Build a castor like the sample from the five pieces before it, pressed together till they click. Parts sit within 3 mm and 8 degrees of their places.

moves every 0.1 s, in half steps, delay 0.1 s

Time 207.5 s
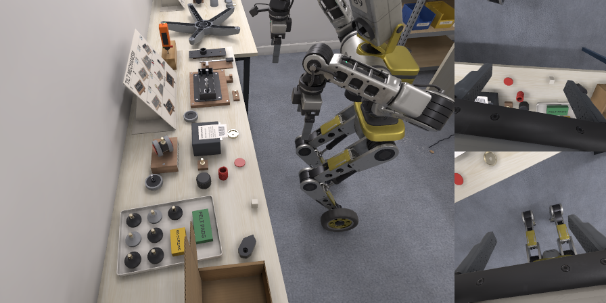C549 R538645495500600500506500600110e581605551 L552655412500600500494500400110e616619384

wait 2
L502502496500502500500
L506506488500504500500
L511510482501506502500e516512491
L515514477503510500500e522514489
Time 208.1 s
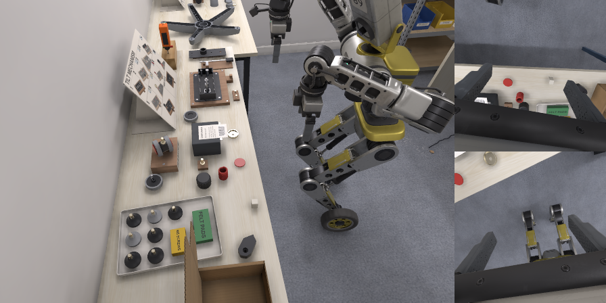C549 R538645495500600500506500600110e581605551 L553656410500600500492500400110e616620383

L517518473503514500500e524522485
L520526470503518500500e523532481
L522532472503522500500e525536480
L522536472504526499500e523540481
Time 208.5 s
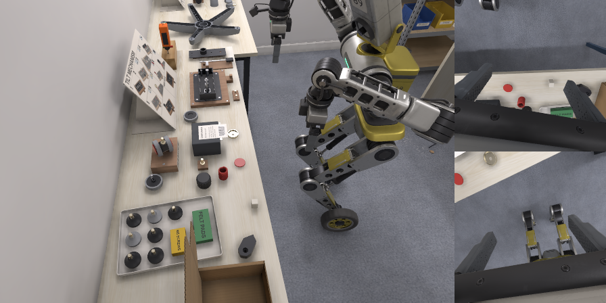C549 R538645495500600500506500600110e581605551 L557661404499600503481502402110e621625380

L521542478504532499500e520546480
L519546486506536501500e515552479
L515550494506540501500e509552481
L511552502506546501500e500556483
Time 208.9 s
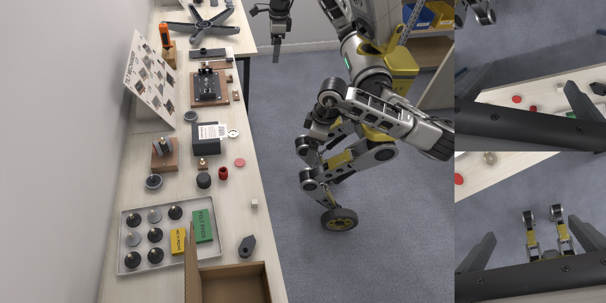C549 R538645495500600500506500600110e581605551 L561671400500600507457506410110e626636375

L507550510506550501500e494558485
L501548519504554502500e488556487
L497546527502556503500e476552490
L495542534502558503500e470550492
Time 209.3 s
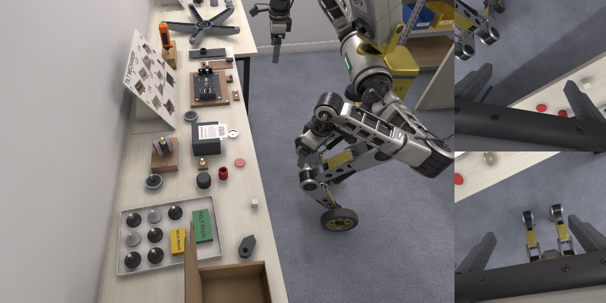C549 R538645495500600500506500600110e581605551 L562682403502599510425508434110e625648372

L491536536501558504500e466542495
L490528537499558506500e464530499
L490522537496556505500
L490518534494552505500
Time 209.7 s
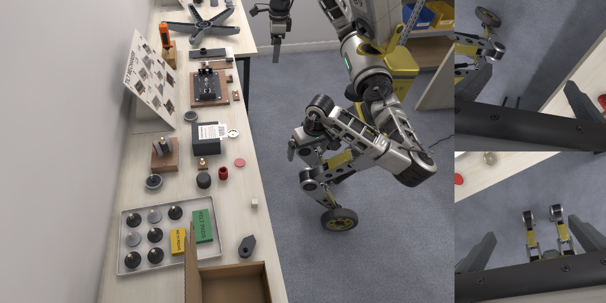C549 R538645495500600500506500600110e581605551 L560689411503600509404506473110e618657371

L489514533494548505500e464518504
Re500496503 L491510529494542505500e471506504
L493508525495536504500e475504503
Re500504500 L492504520495530504500e478502504
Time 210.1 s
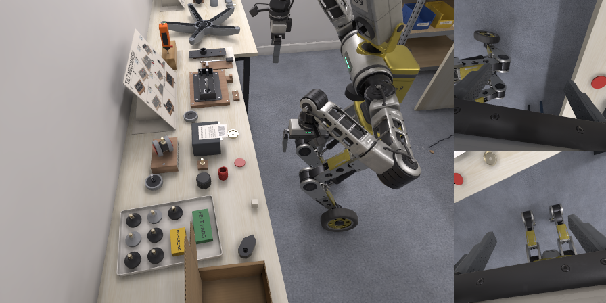C549 R538645495500600500506500600110e581604551 L558692418502600503400501507110e610660372

L495504514495524504500
L497502510497516502500
L499502506498508501500
L498500501
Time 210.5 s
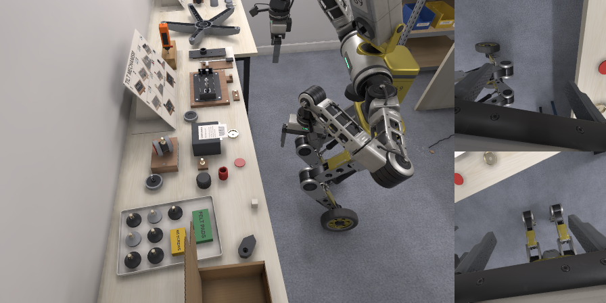C549 R538645495500600500506500600110e580604551 L557693420500600500403500523110e606661372

hold
hold
hold
B504500503
B512500510
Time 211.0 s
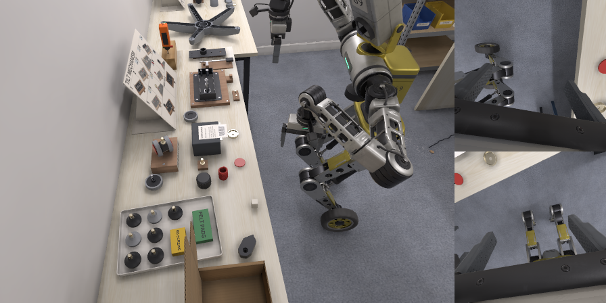C549 R538645495500600500506500600110e580604551 L557693420500600500403500524110e606661372

B523500518
B534501526
B544502534
B552502541
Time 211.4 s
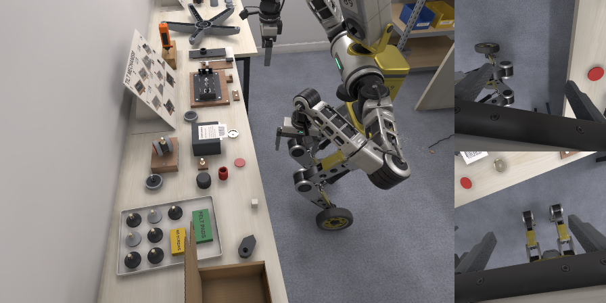C549 R527645489500600500499500600110e569604549 L551692416500600500402500517110e603661371

L500500497 B558502545
R499500498 L502500499 B562502548
B565503551
B565503552
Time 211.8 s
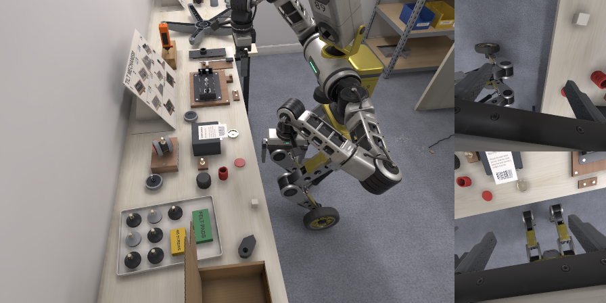C549 R503645473500600500485500599110e538604538 L538692404500600500400500503110e596661367

B564503551
B561503548
B556503544
B549502538
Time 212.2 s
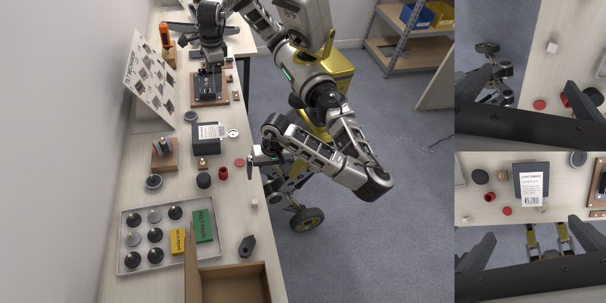C549 R481645452500600500470500596110e505605522 L526693389500600500401500488110e589661362

B540501532
B531501525
B521501517
R501500502 L498500501 B510500508
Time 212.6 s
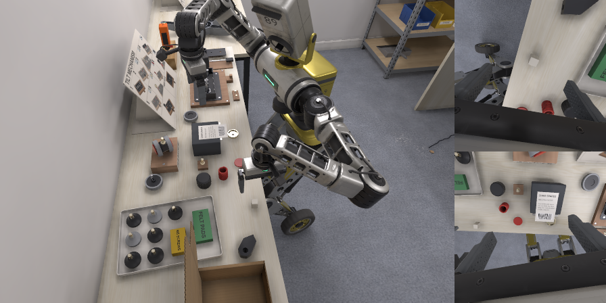C549 R470645438500600500462500592110e485605508 L520693379500600500402500479110e585661358

hold
hold
hold
hold
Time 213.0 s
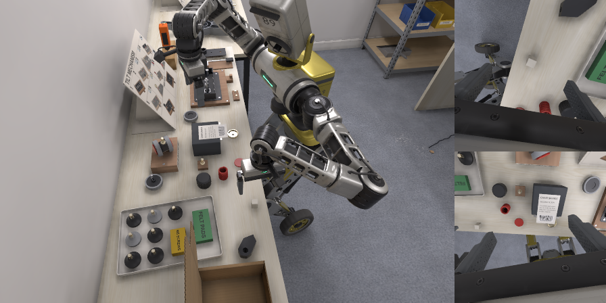C549 R469645437500600500461500592110e482605506 L519693379500600500402500478110e584661357

hold
R499522496500494500460 L499508491500506500460
R500546490500486500460 L495516479502512499460
R499570486500480500460 L493526466502518499472
R501586482500474500470 L490532455502524499500
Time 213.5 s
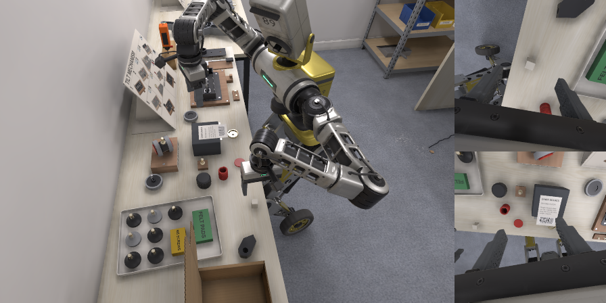C549 R469650436500600500457500590070e481606506 L518694376500600500402500483070e584661357

R501598482500468500500e476528488 L487536448502530499500
R500602480500464500500e477532485 L484538445503536500500
R500604480500460500500e473540480 L485538442503538500500
R500604480498460501500e474544477 L483538439503540500500
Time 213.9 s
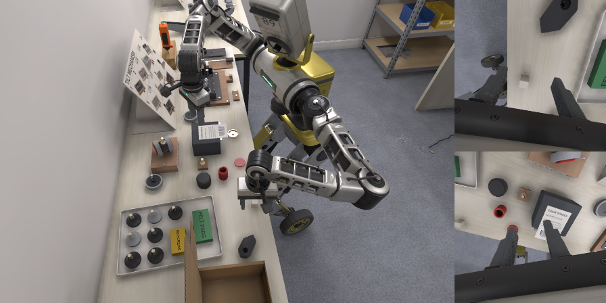C549 R469671432500600500437500578040e475612503 L516702366501600502400501505068e585662357

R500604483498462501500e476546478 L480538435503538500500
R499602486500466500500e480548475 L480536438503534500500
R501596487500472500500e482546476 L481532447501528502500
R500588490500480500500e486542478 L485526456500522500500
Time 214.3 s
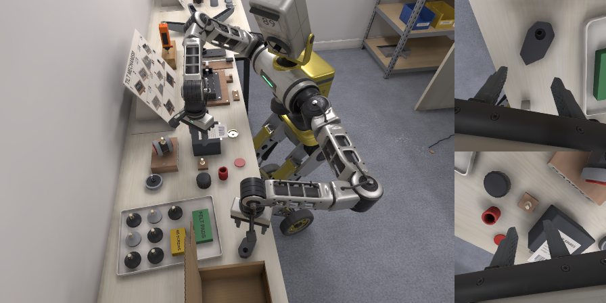C549 R469694428500600500417500556040e470623498 L511710352502600505405501532068e581665356

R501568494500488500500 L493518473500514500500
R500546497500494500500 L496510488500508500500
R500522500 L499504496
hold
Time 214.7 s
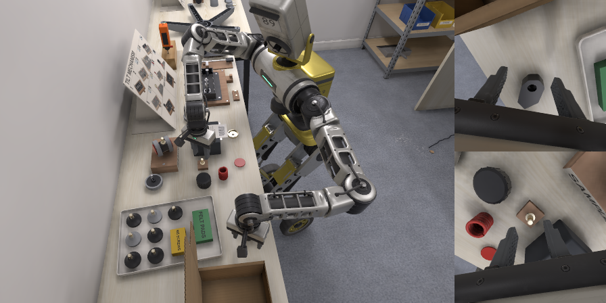C549 R469709426500600500412500547040e467630494 L509715345503600505410500543068e578666356

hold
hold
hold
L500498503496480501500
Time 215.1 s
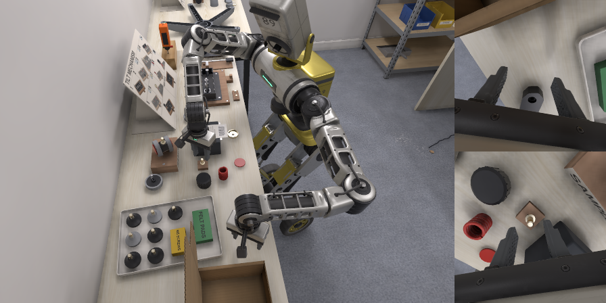C549 R469710426500600500412500547040e467631494 L509715345503600505410500543068e578666356

L502500506493458500500
L504500509493438500500
L504500512491422501500
L502500513488412504500
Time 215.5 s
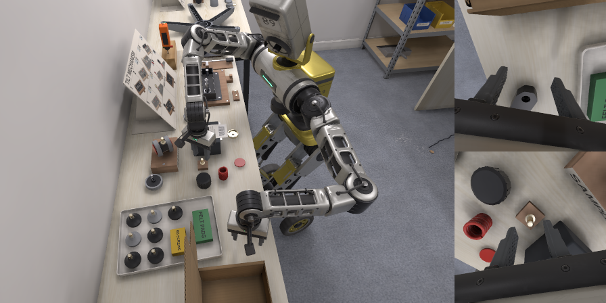C549 R469710426500600500412500547040e467631494 L510715346502600501401501516068e580666356

L504500512488408504500
L504500509489406505500
L501500509490406510500
L501498509489406513500
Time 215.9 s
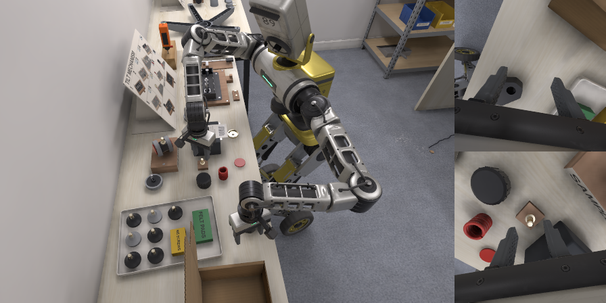C549 R469710426500600500412500547040e467631494 L510715349500600493413497451068e582665357

L501498509489406513500
L501498509491406514500
L501498509490406517500
L501498509490408520500
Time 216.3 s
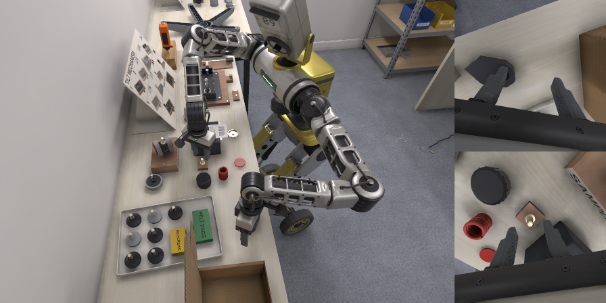C549 R469710426500600500412500547040e467631494 L511714351498599484467484407068e584665357

L501498509491408521500
L501498509493408525500
L501498509493408527500
L501498509493408527500
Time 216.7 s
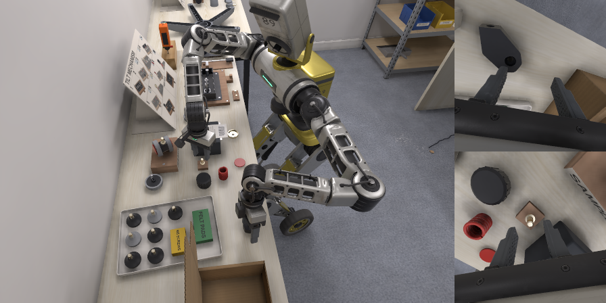C549 R469710426500600500412500547040e467631494 L511714353496597475537478410068e584665357

L501498509493410527500
L500498507494416529500
L500498507494424529500
L499498506495440524500e498494497
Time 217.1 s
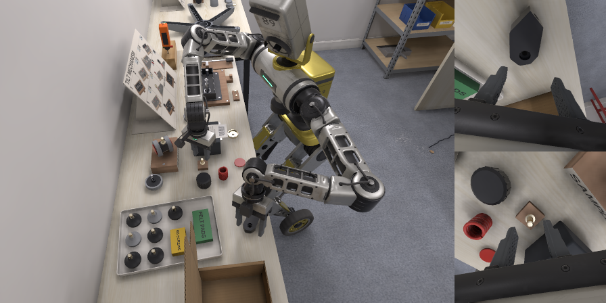C549 R469710426500600500412500547040e467631494 L511713355495594467588488454068e584665357

L498500504497458517500
L500500500500478510500
hold
hold
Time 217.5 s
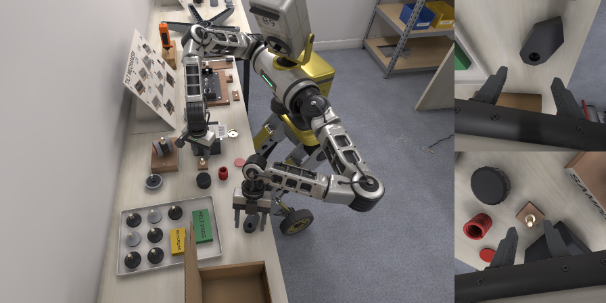C549 R469710426500600500412500547040e467631494 L511713355494593463599500486068e584665357

hold
L500492500
L500484503500502500500
L501490512508512497500
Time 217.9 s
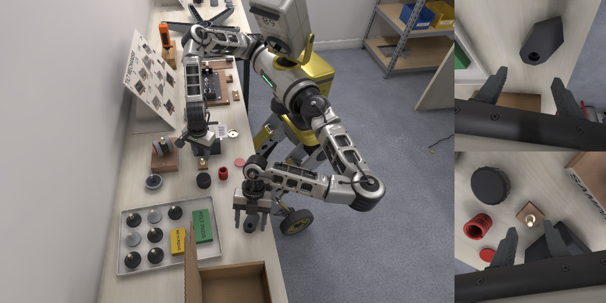C549 R469710426500600500412500547040e467631494 L511713355494593463599501486068e584665357

L505504521515524494500
L510512535521534492500
L511516546524540492500
L508512539516530495500
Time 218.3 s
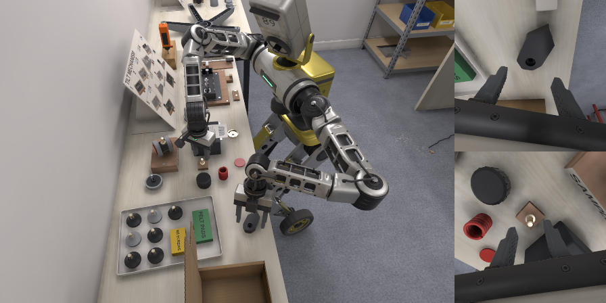C549 R469710426500600500412500547040e467631494 L513713360493596474595499470068e586663358

L506506523509516499500
L503502510504506499500
hold
hold
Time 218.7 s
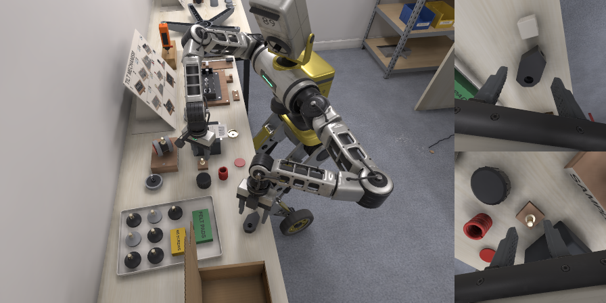C549 R469710426500600500412500547040e467631494 L514714366492598483590500456068e589662358

hold
R499520498498500501500 L499522496
R499540498500502503500 L498542494502498499500
R499542498 L499544496
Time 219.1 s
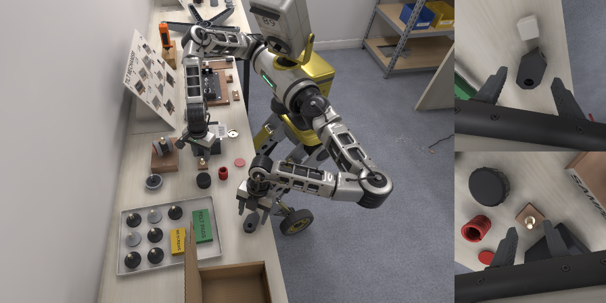C549 R469713426500600499412500547040e467631494 L514717365492598483590500456068e589662358

R499532498500500500500 L499534496
R500518500 L499520498
hold
hold
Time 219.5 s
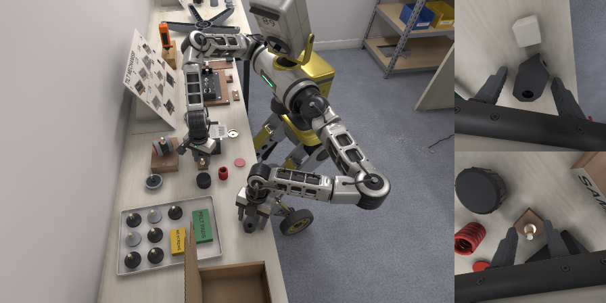C549 R469719426499600500412500548040e466635492 L513724365492598484590500457068e588664358

R500500500
R500500500500500500460 L500500500500500500460
L500500500500500500460
L500500500500500500460
L500500500500500500490
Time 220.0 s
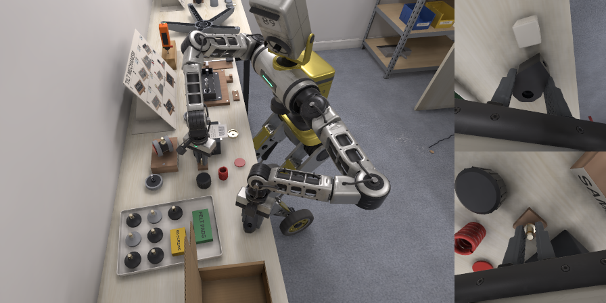C549 R469719426499600500412500548010e466635492 L513724365492598484590500457041e588664358

R500496500 L500498500500500500490
R500478500 L500492500500500500490
R500456500500502500500 L500484500500502500500
R498444497499508498500 L495478504497514500500
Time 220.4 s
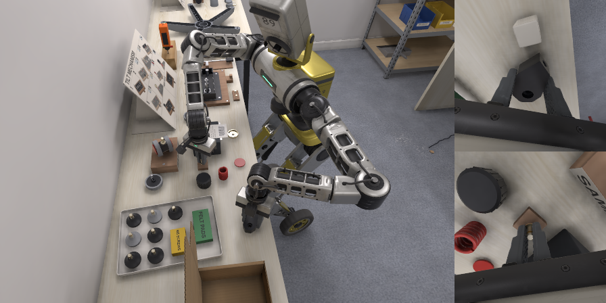C549 R469717426499600500412500548009e466634493 L513723365493598484590500457041e588664358

R491440494496518495500e505474514 L485474506494528502500
R476434488495534489500e503478515 L463474517488554504500
R466430480491550484500 L446474527482578503500
R465440479491558481500 L439478532476588500500
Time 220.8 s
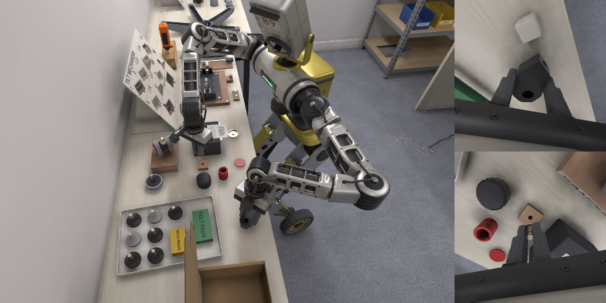C549 R466703425503600497420504560009e467629496 L510718367487597482578498437041e586664357

R468450483493558480500 L443480534473590500500
R473460487496556478500 L446482534470590500500
R476466488498556477500 L449484535467588499500
R477470489501556477500 L450484534463586497500e459508498
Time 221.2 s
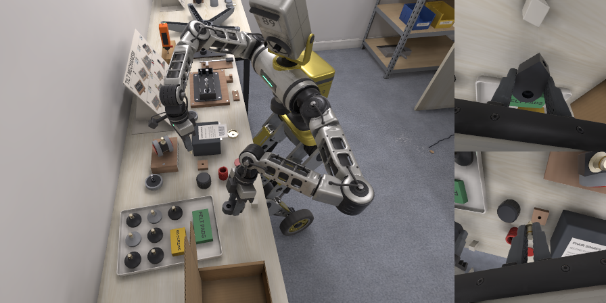C549 R459692421515598488455518587009e466629498 L497713374472593476521482404041e577668356

R479472491501556477500 L453482534461584494500e460508497
R483474493502554476500 L453482534456582495500e457506499
R483476493504552475500 L454484536454582494500
R484478495506552474500 L454480536450580492500
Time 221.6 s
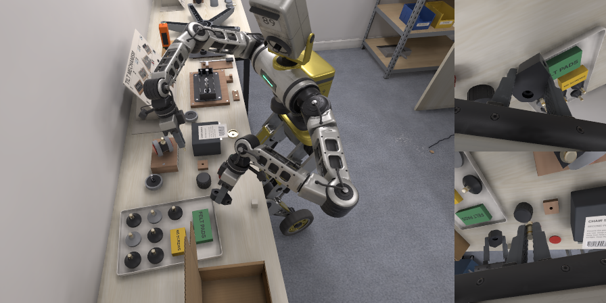C549 R455685419526595480499521598009e465630498 L486710382458586471461455420041e568670356

R485480496506552471500 L455478537449576490500
R485480496508550470500 L455480540446574490500
R485482496509550471500 L453478541441574491500
R489484498510548470500e499506498 L453476544439572490500
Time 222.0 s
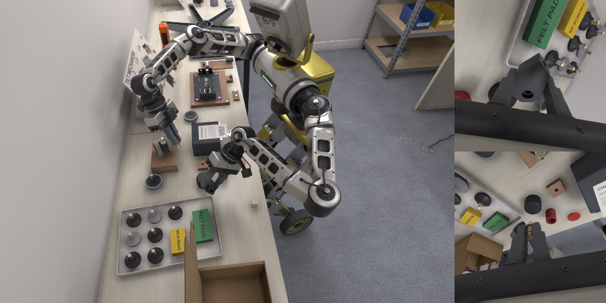C549 R451681418537589472540512591009e464633497 L476705390445577468425438477041e557672357

R488482501512548469500e499506498 L452474547437568489500e436484514
R488484501514546468500e496510498 L450470551433564487500
R490488503514544468500 L448466555432562488500
R492492506514540468500 L446466559433556487500
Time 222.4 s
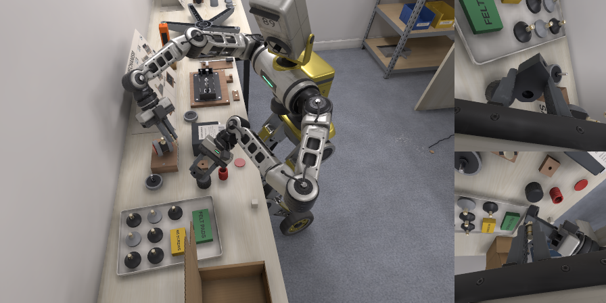C549 R449677418545582465570491570009e463635497 L466699400433566465426450546041e542669360

R495494506513534471500 L451464558439548487500
R498498504511526477500 L463470544453536492500
R501500502509516486500 L477480526468524493500
R502500499505508494500 L489490513485512496500
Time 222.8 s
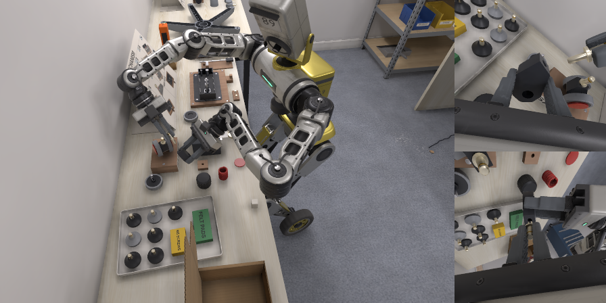C549 R447676419553575459582469548009e461637499 L456692412425555463448486584041e527662367

hold
R500500500 L500500500500500500500
hold
R500502500
R502508499499500498500
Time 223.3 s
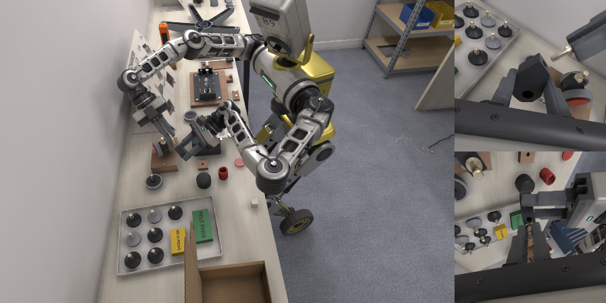C549 R447676419553574459582465544009e461637499 L454691414424554463452493588041e525660368

R502514496498500497500
R504514495
R508512494
R511514492
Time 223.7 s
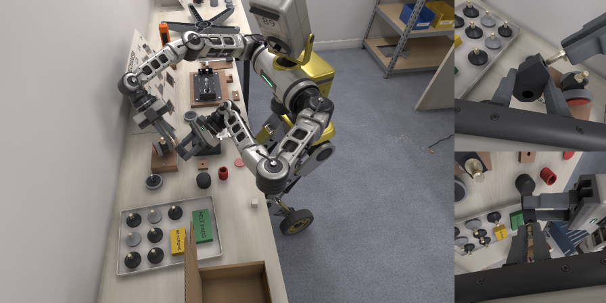C549 R448678418554573459582464545009e461639499 L454691414424554463452493587041e525660368

R515518489
R516520488 L497496502498502501500
R515520489 L492490506497502502500
R513518491 L489484508498504504500
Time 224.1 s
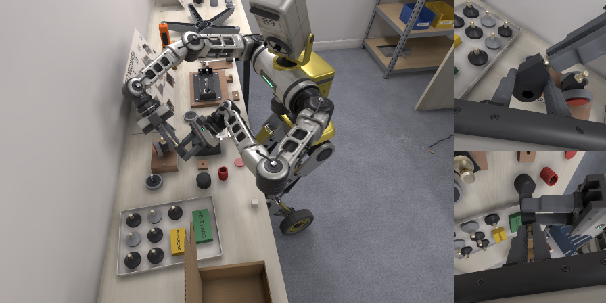C549 R451682416554573459582465545009e461639499 L454691414424554463452493588041e525660368

R517520490 L485476513497506507500
R521522488 L485474513
hold
R516516491 L491482509499504506500
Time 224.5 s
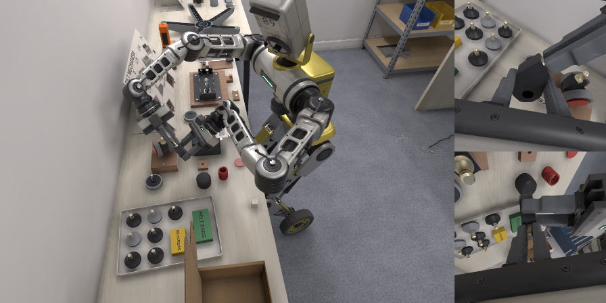C549 R451682416554573458583465544009e460640500 L454691414425554462452494588041e524660369

R510506497 L498490504501502504500
R503500500 L501496502502500503500
R496492505 L504500499
R494492505 L503502498
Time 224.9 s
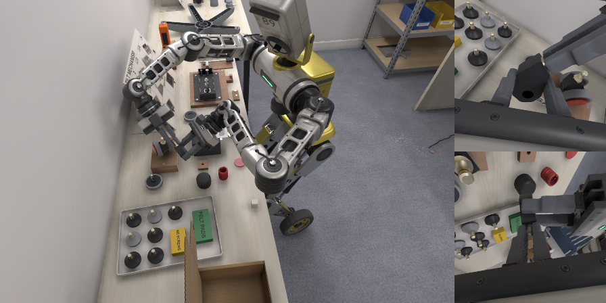C549 R451682416554573459582465545009e460639499 L454690414424554463452493588041e525660369

L503504498
R494494505
hold
L503506498502498499527
hold
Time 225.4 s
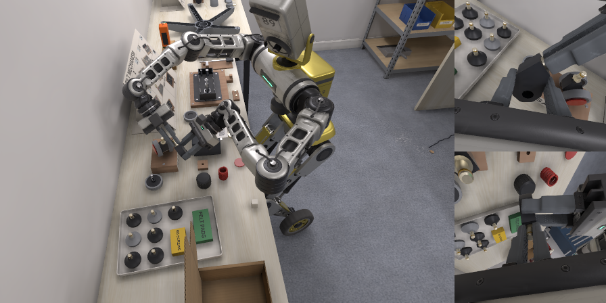C549 R451681416554573459582465545009e460639499 L454690414424553463453493588041e525660368

L502502499
hold
L503498500
R500500500500498500500 L516488508
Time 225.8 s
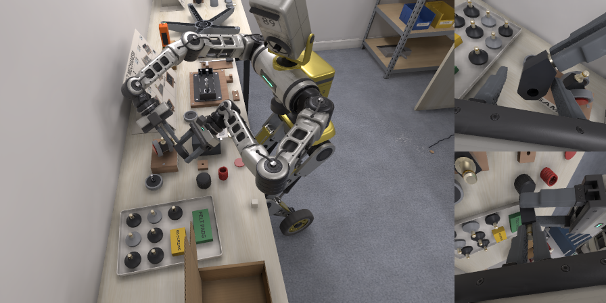C549 R450681417554573459582464545009e460639499 L454691414424554463452493587068e525661368

R500502503495494504500 L530478518508500501500
R493510515477472516500 L524482520540498503500
R488516528460446529500e486502532 L509494519572496507500
R491518531453436537500 L499502516587492504500
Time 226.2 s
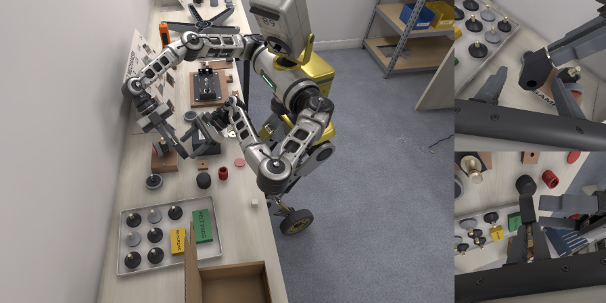C549 R450682418554573458579473555009e459640501 L459688417424557469451481585068e527661367

R494514529451434538500 L496502515588490495500
R498508528451432538500 L495500514586488489500
R501506529451434538500 L495502511587486484500e548518485
R504504529451434538500 L497502512584486476500
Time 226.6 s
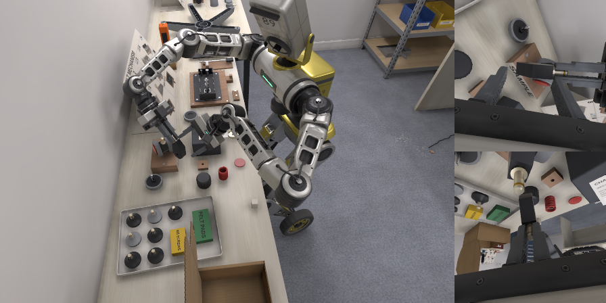C549 R448685425554573458543518588009e456641509 L458688420427568506444435552068e540668361

R507502530451432538500 L498500514582486470500
R510498530451432538500 L498500514579486462500
R512496531453434537500e492504543 L497500517574488459500
R513494528459444532500 L493506525562492460500
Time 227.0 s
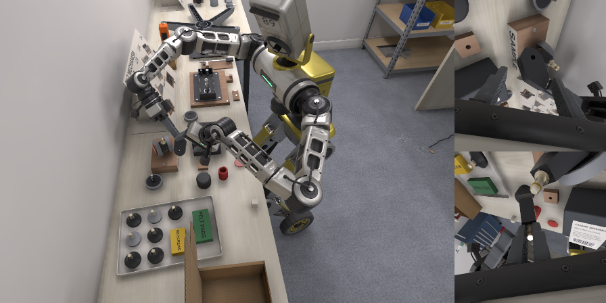C549 R450685431553574458487556582009e453644519 L458688423440568541425434501068e546672359

R514492522467454526500 L487514529549494465500
R509494513481474514500 L484520529526496478500
R504498505494492505500 L486522525
L492514513500500500500
